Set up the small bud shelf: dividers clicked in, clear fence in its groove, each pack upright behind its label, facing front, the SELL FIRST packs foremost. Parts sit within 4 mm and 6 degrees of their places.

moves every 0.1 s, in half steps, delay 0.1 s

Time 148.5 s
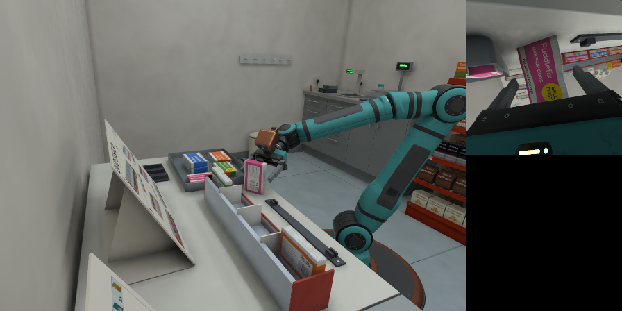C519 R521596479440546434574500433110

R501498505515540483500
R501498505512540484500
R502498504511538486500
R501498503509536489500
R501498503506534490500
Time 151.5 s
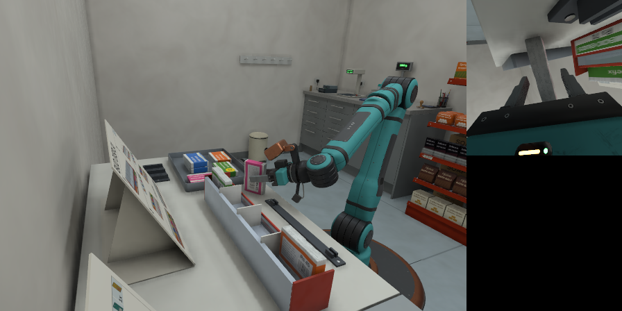C519 R521597479419531550448500415064

R500498493500500500480
R497498486500500500460
R497498486500500500460
R499498495500500500478
hold
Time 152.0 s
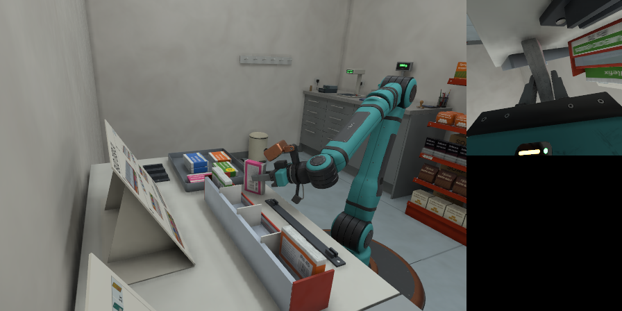C519 R521597477419531550448500415021

R501498503498500499500
R501492503494500494500
R498486503491500488500
R494480506486500477500
R491478507482500468500
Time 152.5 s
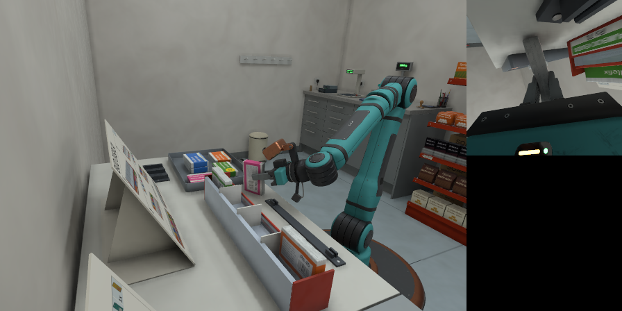C519 R520596477420535549448500415017

R491478507478500463500
R491480507476500462500
R491484507476500462500
R489486507475500460500
R490482501475502460500
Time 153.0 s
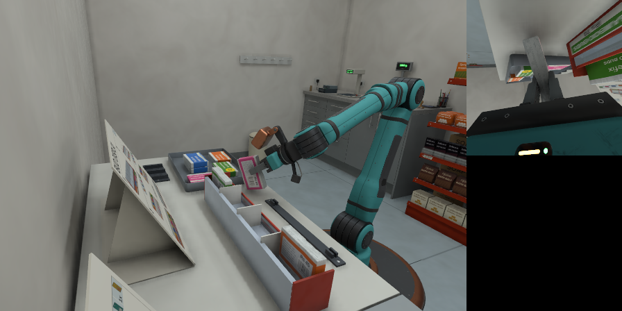C519 R518592479433562541447500415017

R489474491476504462500
R492454470477512465500
R493434449477518468500
R494422433477524468500
R494422424476526469500
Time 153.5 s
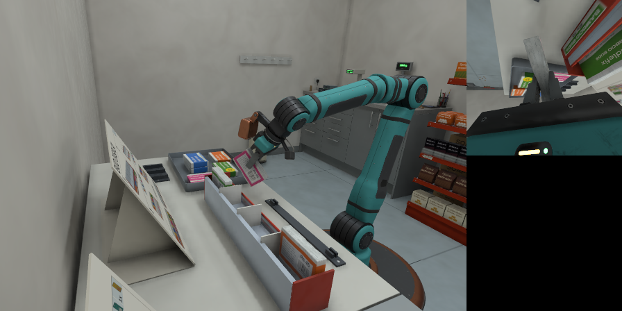C519 R516585474457585530442500418017

R494430421475528471500
R495438420474528473500
R493448419474528473500
R494456417473528475500
R494466417473528475500
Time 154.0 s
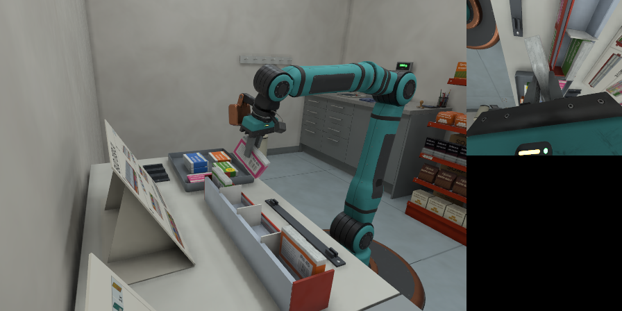C519 R514570457482597518427499432017

R494474417472528476500
R494484417469528477500
R492494416468528479500
R491506418466526482500
R491516422470526484500
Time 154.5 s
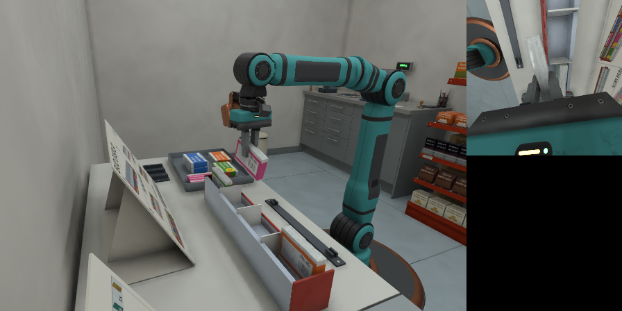C519 R512565438502600498414500449017

R493526442477520488500
R498532461485514491500
R500524484
R503512495
hold
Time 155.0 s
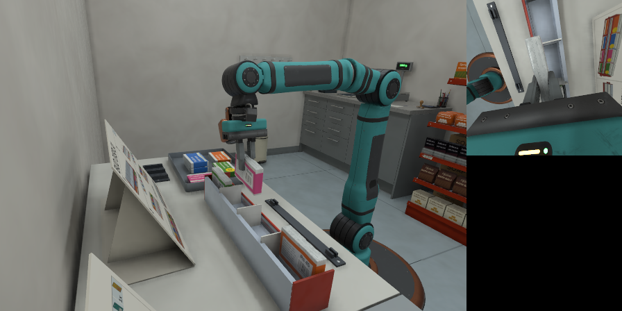C519 R510570425509598481408501460017

hold
hold
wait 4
R503512499499502502500
R503524499
R503534499499504502500
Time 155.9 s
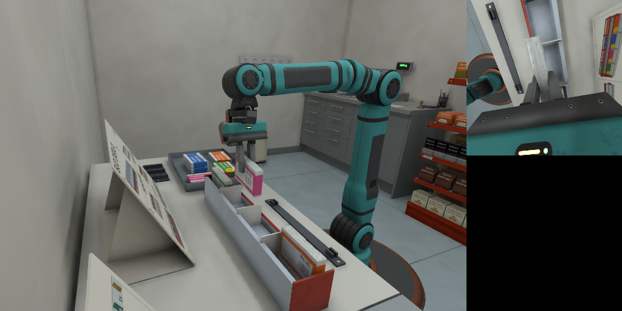C519 R510572425509598480408500461017

R503530499499504502500
R503520495
R505510491
R504506493494500499500
R502512501489500496500
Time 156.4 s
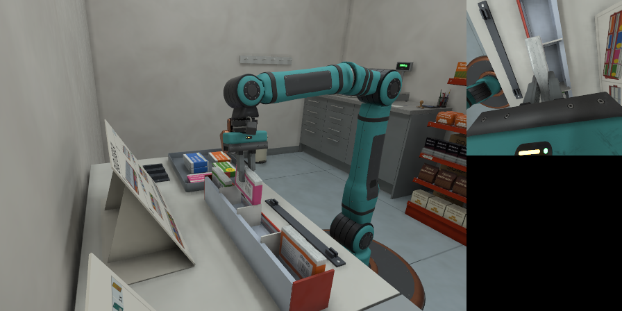C519 R510578424507598480407499463017

R500524507487500494500
R499534509489500496500
R500546507492500498500
R503552507
R504550505
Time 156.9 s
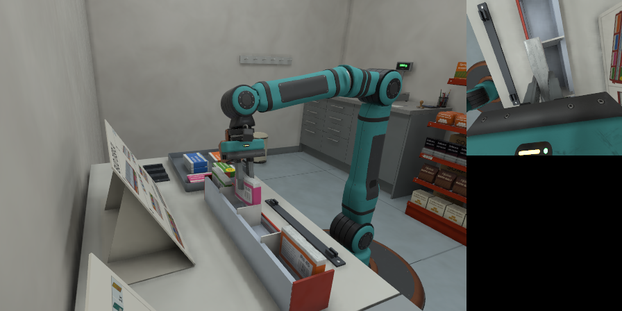C519 R510585425511595472407499463017

R503540502
R502522501
R502510501500500500511
hold
hold
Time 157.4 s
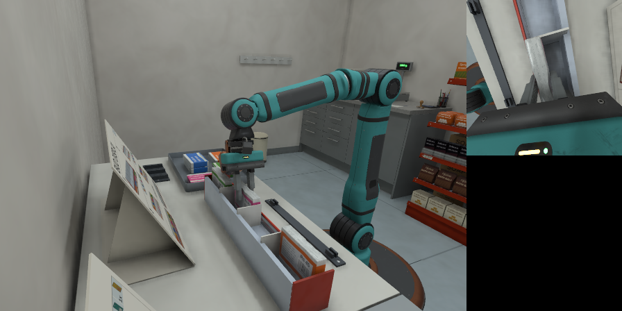C519 R510592426511595471407499463028

R503496499
hold
hold
hold
R502478501
R502456501
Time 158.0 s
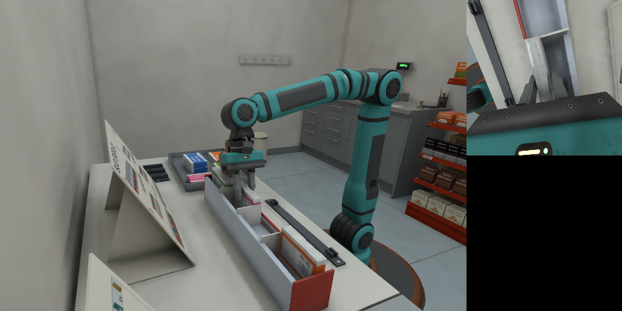C519 R510592425511595471407499463028

R502432501
R500424504500502500500
R492434521500512500500
R482454541500526500500
R473474556498538499500
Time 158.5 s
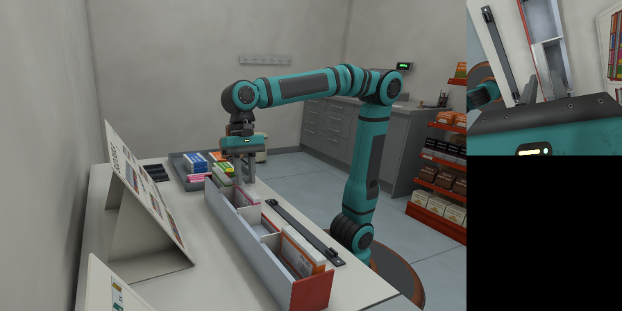C519 R510579426510595471406499465028

R468486565498542499540
R466494568498544499540
R468498569500544500540
R468502569499546502536
R467504571501546503500
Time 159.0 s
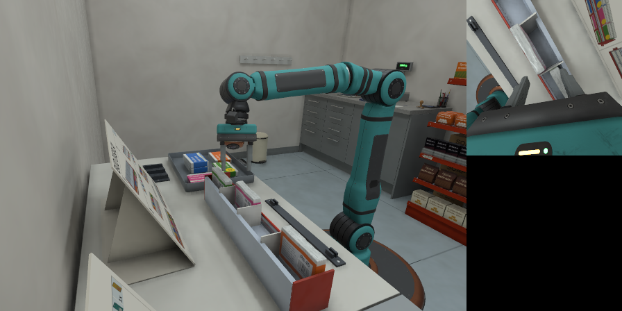C519 R502576440502595468400500496069

R467508571500546500500
R467510571500544500500
R467512571500544500500
R467514571502546501500
R468516572502546501500
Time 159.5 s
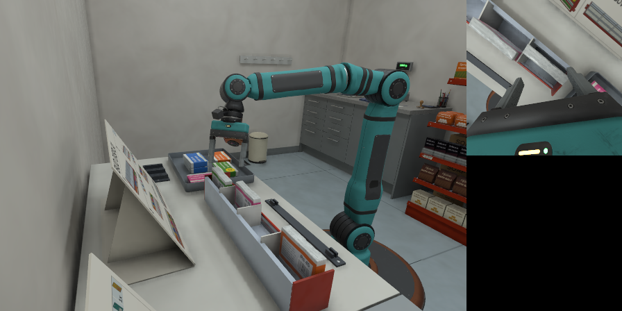C519 R495578456490595469405500531087

R468520572500546500500
R468520572499544502500
R467524571499544502500
R468526572502544501500
R468530572502546501500
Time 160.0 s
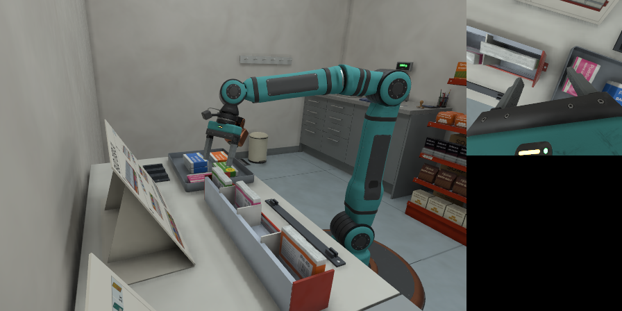C519 R487583472480594474421501562087

R469532570502546501500
R468536572499546502500
R469538570499544502500
R471540567500542500500
R480542549502530501500
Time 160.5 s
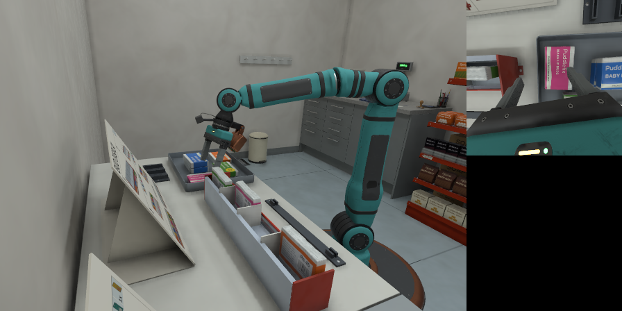C519 R479591489472594482448501585087

R490542529502518501500
R498528511502508501500
hold
hold
hold
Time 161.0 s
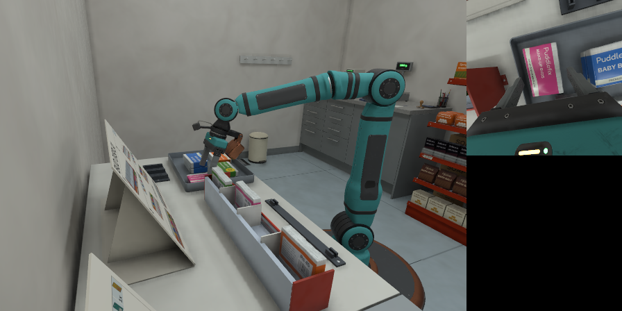C519 R476599495469594487461500592087

R502498501
hold
R502510501500502500500
R499528497500506500500
R499546497
R499552497500504500500
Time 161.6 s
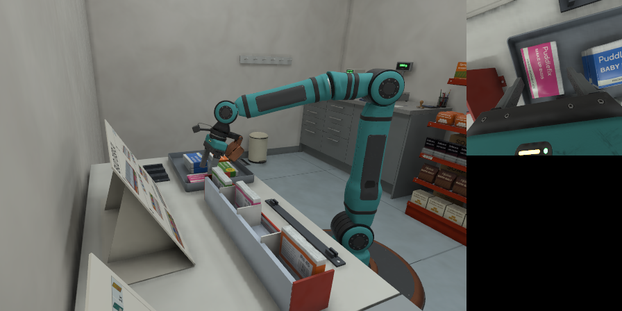C519 R476602495469594488463500593087

R503542499
R503526499
R503510499499500502477
R504502498
R504498498
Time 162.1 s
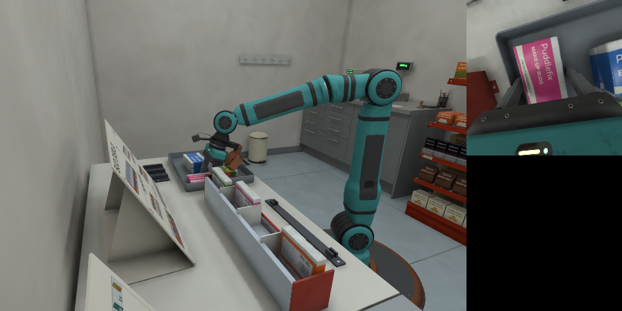C519 R476610495469594487464501593075

R504498498502500501497
R503486499
R503466499
R502450501
R503442499
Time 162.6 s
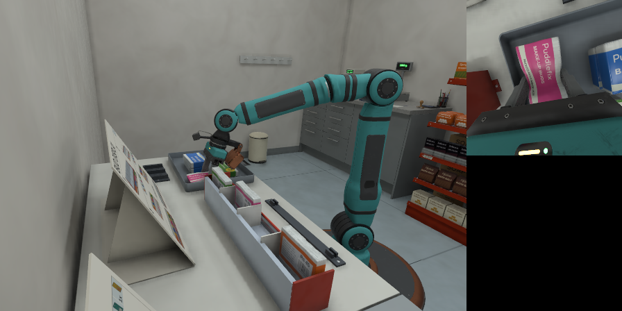C519 R476607495469594488464500593063

R503454499
hold
R502490501
hold
hold
R503496499
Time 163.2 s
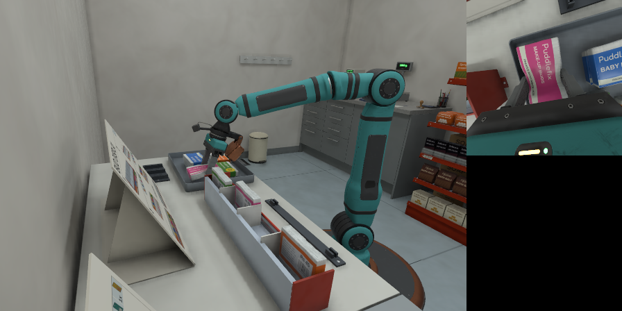C519 R476600495469594488464500593063

hold
hold
R504496498
hold
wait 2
R505480499501494498500
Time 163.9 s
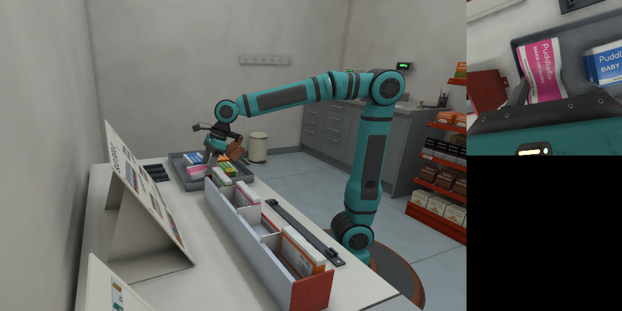C519 R476600494469594488464500593063

R510466499502486497500
R516454496501474494500
R520456494501464494500
R523460493504458493500
R525466494507454492500
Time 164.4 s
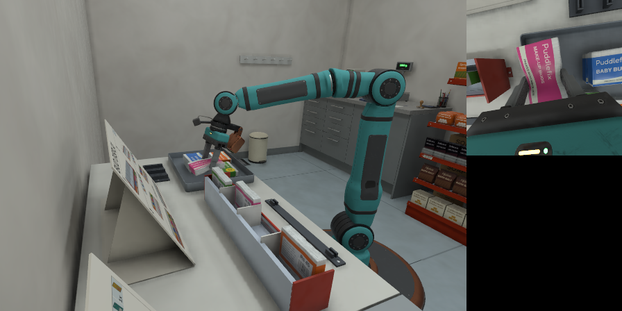C519 R478593493474595484449500586063

R525468494507454492500
R525470494507454492500
R525470494507454492500
R526472495507454492500
R526472495509454493500
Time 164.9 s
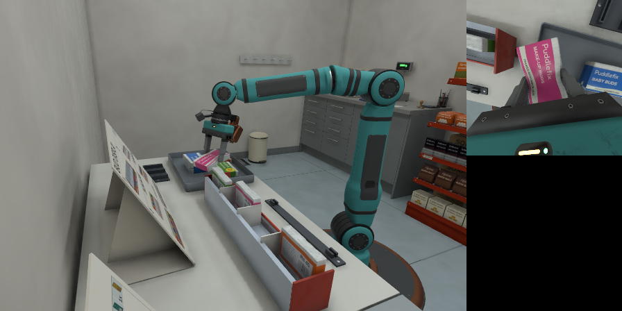C519 R484586492486597483422500562063

R526474495510454495500
R525476497510456495500
R523478497510456495500
R523480497512456496500
R523482497514454497500
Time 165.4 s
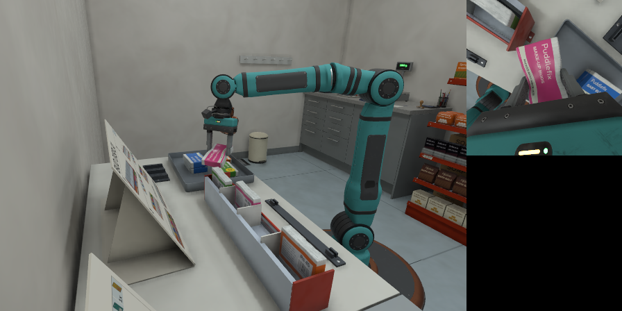C519 R488581491496599487405500531063

R525482497513454498500
R524484498513454498500
R522484499514456499500
R522486499513456501500
R520486498515456502500
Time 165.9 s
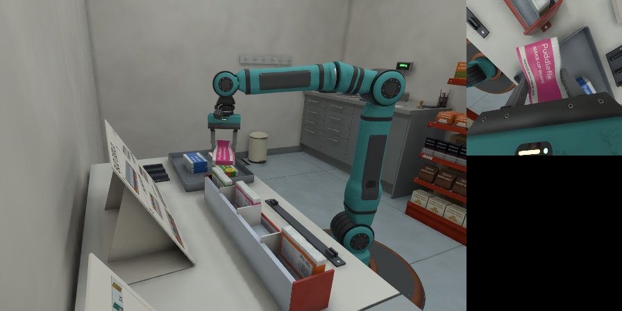C519 R493578491500600497400500496063

R522488499514456504500
R520488498514456504500
R520490498514456504500
R518490497515456507500
R518492497515456507500
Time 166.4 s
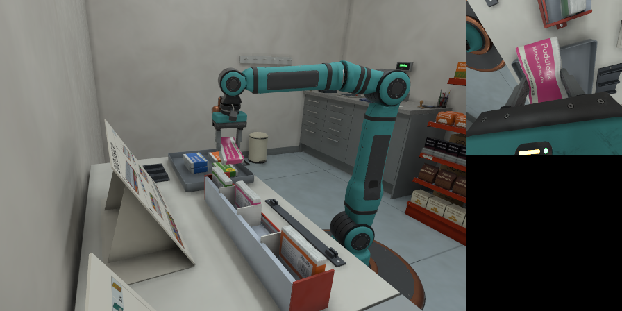C519 R497576490497600508407500462063

R518492497514456508500
R517492499514456511500
R515494498513456513500
R518496497513458513500
R516496496513458513500
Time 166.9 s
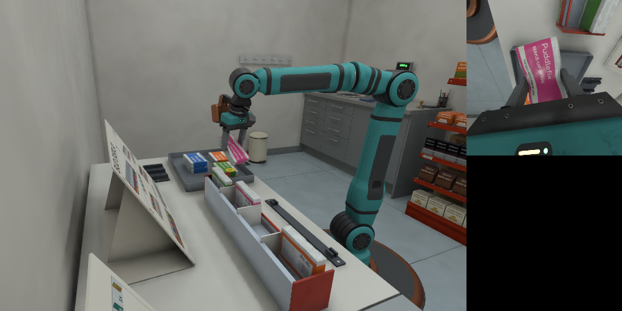C519 R500575490486598516426500433063

R515498495512458514500
R515496495511456516500
R514498497509458517500
R515498495508458519500
R513500494508458519500
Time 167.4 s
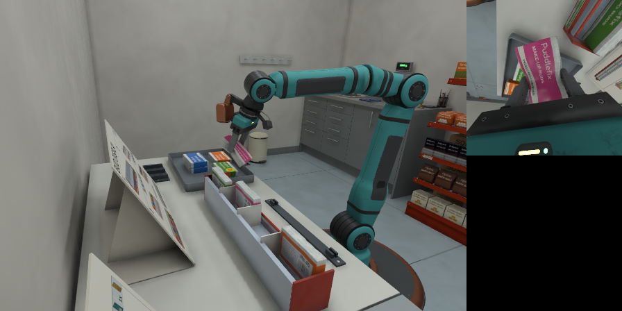C519 R503575489469594517452501412063

R514500492506458520500
R514502492506458520500
R514504492504458521500
R514502492503458523500
R513502489501458522500
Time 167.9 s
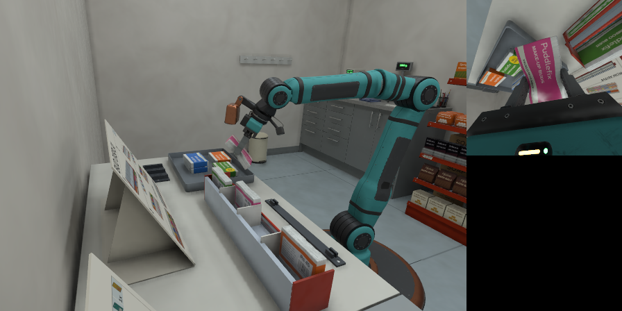C519 R506576487451587509483500401063

R515504490500458523500
R515506490498458522500
R515506490496458523500
R516508489496458523500
R516510489494460522500
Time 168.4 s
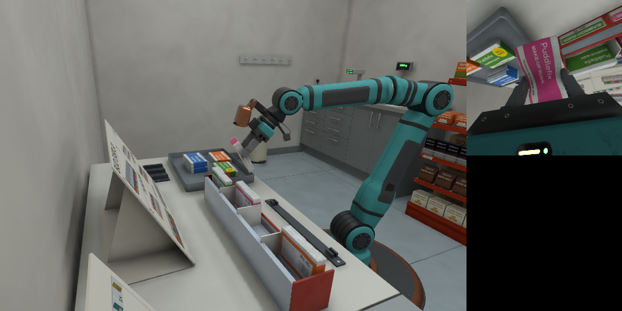C519 R509578484437577490516500401063

R519510488494460522500
R517510487492458521500
R519512488490458520500
R516514489488460521500
R517514487488460521500
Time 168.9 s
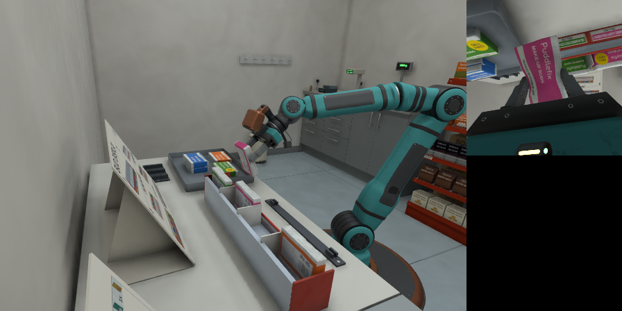C519 R512581481433565465546500411063

R520516486486460520500
R520514486486458520500
R522516487482458517500
R520518486482458517500
R522524487481460516500
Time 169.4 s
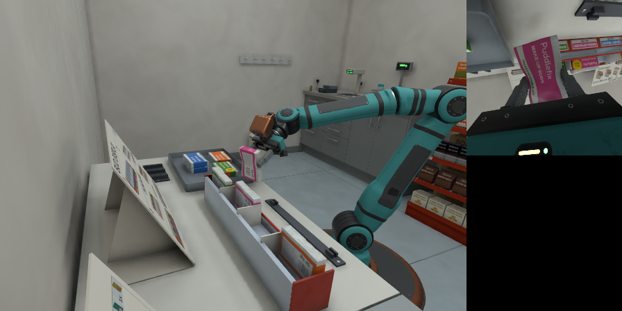C519 R517585478439550438571500430063

R520532491483464513500
R516542493485472510500
R509548496491482504500
R507548497
R504530500
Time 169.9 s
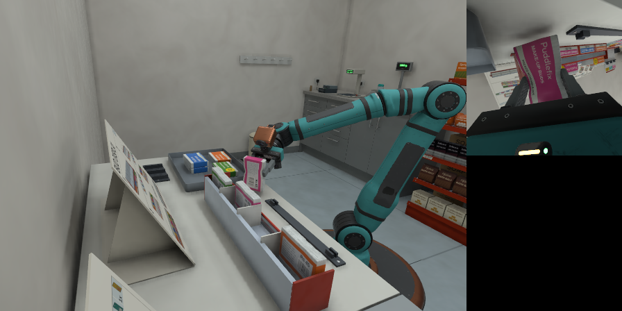C519 R520593476451537421585500447063

hold
hold
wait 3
R501500503
hold
hold
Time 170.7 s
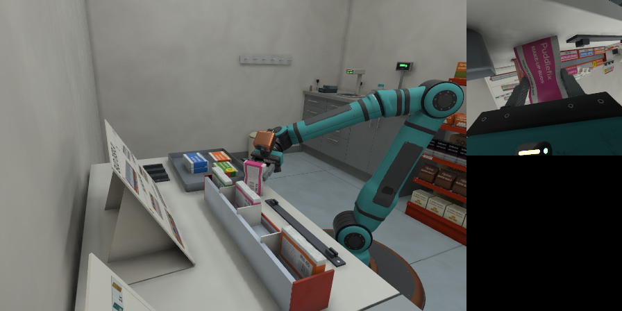C519 R520597476452537421585500448063

hold
R501498503
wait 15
R502498504
R505498508
hold
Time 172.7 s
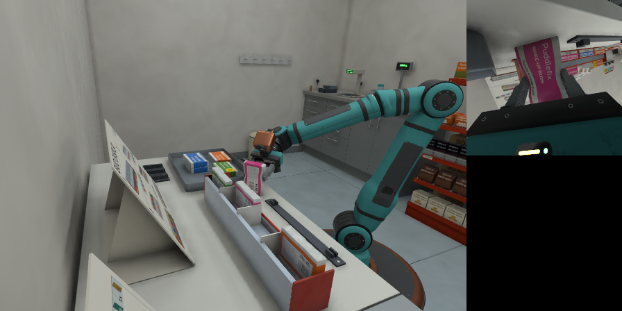C519 R520597476452537421585500448063

R504498505500500500507
R502498501
hold
hold
R502498501499500502507
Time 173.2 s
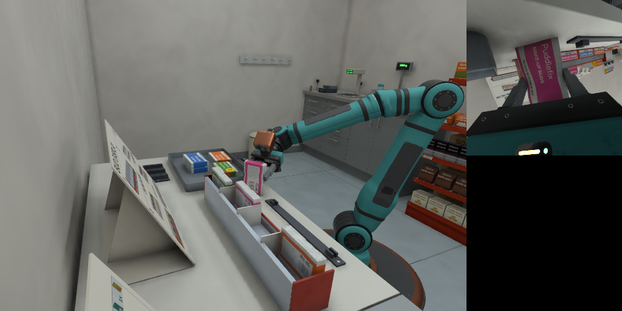C519 R520597477452537421585499448070

hold
R502498501500500500533
hold
hold
hold
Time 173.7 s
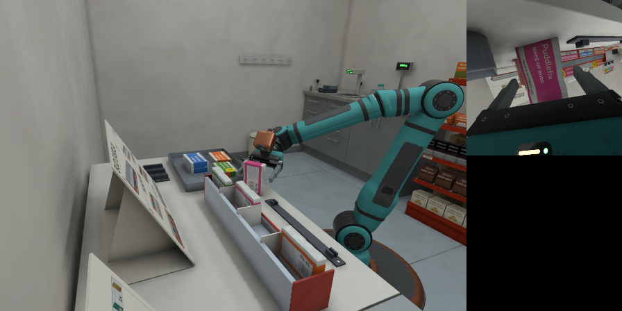C519 R520597477452537421585500448110

hold
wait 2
R501498503503506499500
R501498503508514495500
R502498504514524492500
R502498504516532489500
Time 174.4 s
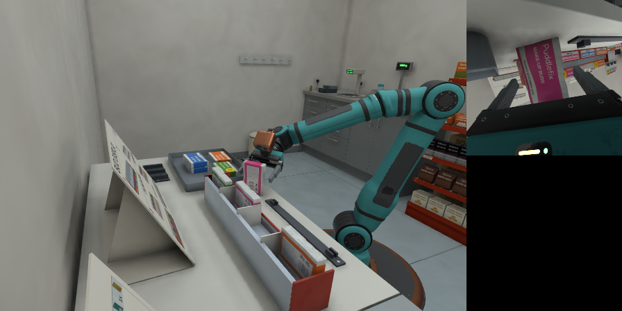C519 R520597477450539423584500445110

R502498504518538485500
R502500504516542484500
R504498505516542484500
R504500505515542483500
R503498507514542485500
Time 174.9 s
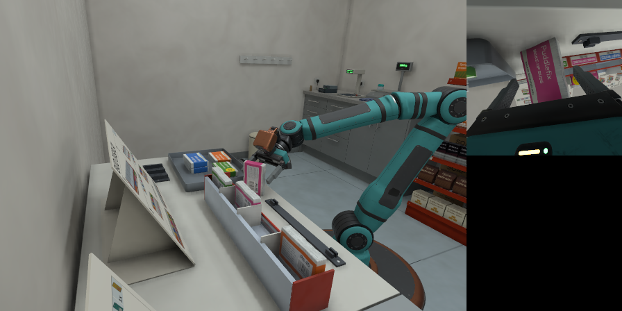C519 R520597477437554445565499424110

R501498505510540487500
R502498504506538490500
R502498501505534491500
R502498501503534495500
R501498503502532497500
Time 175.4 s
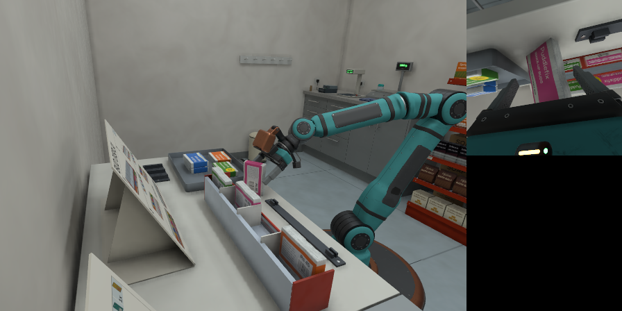C519 R521597478430565470540500408110

R503498502499532497500
R502498501500532500500
R502498501499532502500
R501498503500532504500
R501500503499532506500
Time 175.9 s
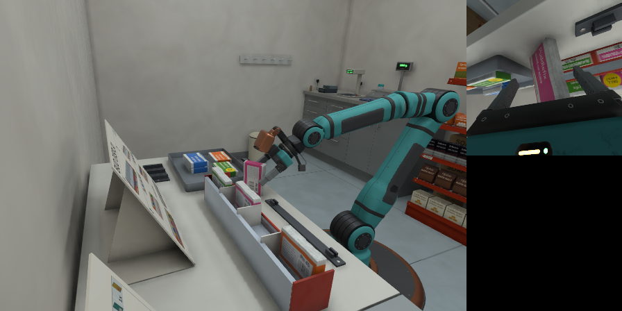C519 R521597478426566488516500401110

R502500501499532509500
R500500500501534514500
R500498500501536517460
R500498500504538521460
R500496500504540524460
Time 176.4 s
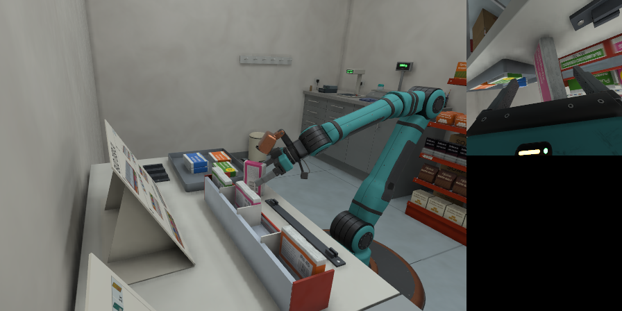C519 R522597478420559508490500400108

R500496500505540526478
R499496497507538527500
R501498498510538527500
R501498498511536525500
R500498500511528521500
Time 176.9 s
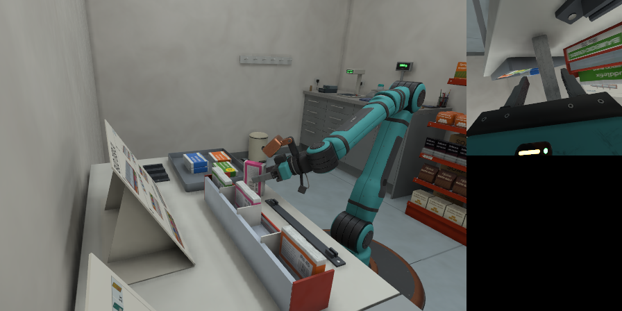C519 R522597478416542535461500408065

R500498500510520515500
R502498501505512508500
hold
hold
hold
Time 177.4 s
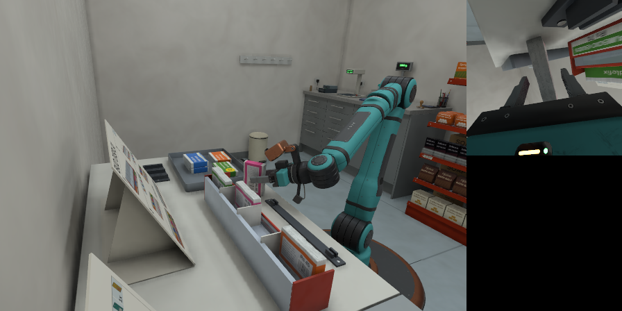C519 R522597477419531549448500415065

R500498500500500500480
R498498499500500500460
R498498499500500500465
hold
R502498501500500500497
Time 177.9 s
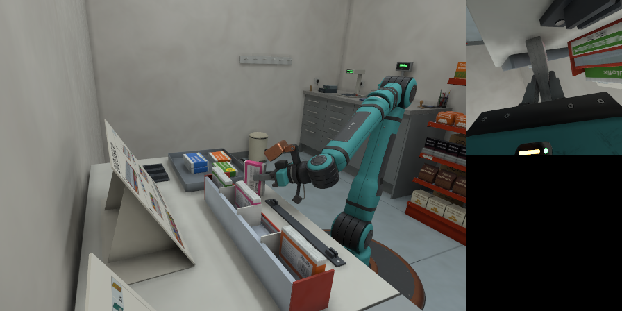C519 R521597477419531549448500415018

R502498501
hold
hold
R499492502496500495500
R498484503492500486500
